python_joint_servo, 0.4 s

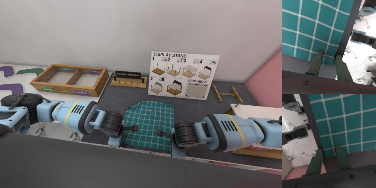R joints 86 37 -107 128 58 -79 7, 286 -128 816, 0 0 -100, 100 0 0, 32. L joints 79 40 -100 128 56 -82 2, 290 141 813, -1 -1 -100, -100 -1 1, 32. Torso joints 473. Base. Head 8 50. Camera 145 11 1388, 64 9 -77, 14 -99 0
right.servo_j([1.499, 0.640, -1.862, 2.233, 1.007, -1.374, 0.129])
right.gripper.move(0.032)
left.servo_j([1.385, 0.706, -1.737, 2.231, 0.979, -1.431, 0.036])
left.gripper.move(0.032)
torso.move(0.473)
base.move(0.000, 0.000, 0.000)
head.move(0.139, 0.872)

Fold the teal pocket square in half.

right.servo_j([1.493, 0.637, -1.866, 2.224, 0.996, -1.369, 0.127])
left.servo_j([1.378, 0.704, -1.741, 2.219, 0.970, -1.422, 0.030])
head.move(0.139, 0.870)
